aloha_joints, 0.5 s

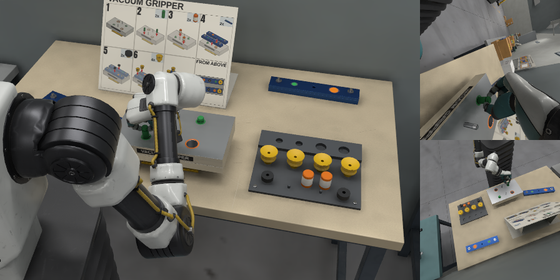R joints 9 15 118 55 -93 -80, 449 -168 124, 45 7 -89, -6 100 5, 4, tips 15 34 124, 15 62 125, 7 45 63, -10 42 56, -22 42 51. Torso joints 434. Base. Camera -467 -394 938, 73 5 -68, 6 -100 -1
[0.160, 0.264, 2.058, 0.965, -1.626, -1.397, 0.05, 0.015, 0.034, 0.124, 0.015, 0.062, 0.125, 0.007, 0.045, 0.063, -0.010, 0.042, 0.056, -0.022, 0.042, 0.051, 0.434, 0.000, 0.000, 0.000]

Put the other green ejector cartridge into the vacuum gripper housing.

[0.144, 0.253, 2.032, 0.951, -1.604, -1.432, 0.00, 0.016, 0.046, 0.120, 0.017, 0.048, 0.121, 0.007, 0.045, 0.063, -0.010, 0.042, 0.056, -0.021, 0.041, 0.051, 0.434, 0.000, 0.000, 0.000]
